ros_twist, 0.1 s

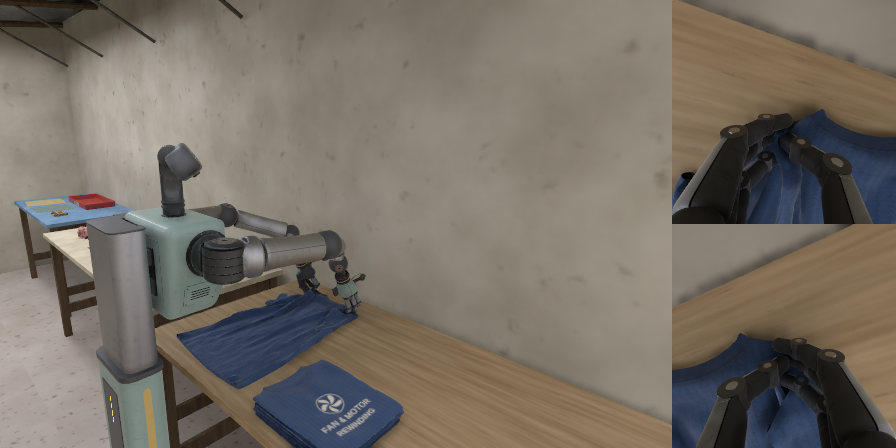R 741 -96 36, 37 1 -93, -27 -96 -11, 0, tips 0 -3 142, 23 -3 142, 0 13 147, -23 -1 143. L 745 151 38, 38 -2 -93, 19 -98 10, 0, tips 0 3 142, 23 0 143, 0 -14 147, -23 -1 143. Base. Camera -476 -1174 804, 70 67 -24, 70 -72 1

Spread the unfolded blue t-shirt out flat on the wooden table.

right_twist: {linear: {x: 0.000, y: 0.000, z: 0.000}, angular: {x: 0.00, y: 0.00, z: 0.00}}
right_gripper: {position: 0.000}
right_thumb: {thumb_x: 0.000, thumb_y: 0.000, thumb_z: 0.000}
right_index: {index_x: 0.000, index_y: 0.000, index_z: 0.000}
right_middle: {middle_x: 0.000, middle_y: 0.000, middle_z: 0.000}
right_ring: {ring_x: 0.000, ring_y: 0.000, ring_z: 0.000}
left_twist: {linear: {x: 0.000, y: 0.000, z: 0.000}, angular: {x: 0.00, y: 0.00, z: 0.00}}
left_gripper: {position: 0.000}
left_thumb: {thumb_x: 0.000, thumb_y: 0.000, thumb_z: 0.000}
left_index: {index_x: 0.000, index_y: 0.000, index_z: 0.000}
left_middle: {middle_x: 0.000, middle_y: 0.000, middle_z: 0.000}
left_ring: {ring_x: 0.000, ring_y: 0.000, ring_z: 0.000}
cmd_vel: {linear: {x: 0.023, y: 0.000}, angular: {z: -0.01}}
